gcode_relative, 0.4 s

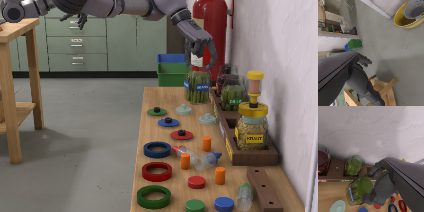R 367 -571 179, -3 -1 -100, 47 -88 0, 57, tips 15 11 124, 24 82 125, 5 84 126, -12 42 56, -28 39 51. L 274 437 180, -48 48 -74, -87 -29 39, 96, tips 15 12 123, 26 -105 124, 5 -106 125, -16 -106 122, -40 -102 103. Base. Camera -376 -1706 507, 44 84 -33, 88 -47 0

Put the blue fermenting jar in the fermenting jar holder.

T1 G91 G1 X7.7 Y-102.0 Z3.2 A-0.6 B-0.3 C-11.6 S42.2
